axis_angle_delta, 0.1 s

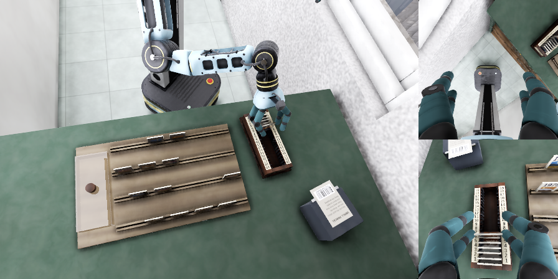R 591 -355 102, 51 -28 -81, -64 -75 -14, 45, tips 19 -31 131, 19 31 131, -19 31 131, -19 -31 131. L 494 -4 335, 0 0 -100, 0 -100 0, 112, tips 19 66 131, 19 -66 131, -19 -66 131, -19 66 131. Base. Camera 556 -771 759, -14 38 -92, 84 54 10

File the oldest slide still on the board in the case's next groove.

right position: -0.2 -0.2 -0.5; gripper: 4.6; thumb: 0.0 0.0 0.0; index: 0.0 0.0 0.0; middle: 0.0 -0.3 0.0; ring: 0.0 0.3 0.0
left position: 0.0 0.0 0.0; rotation: -0.67 -0.75 0.02 0.1
base: 0.0 0.0 0.0
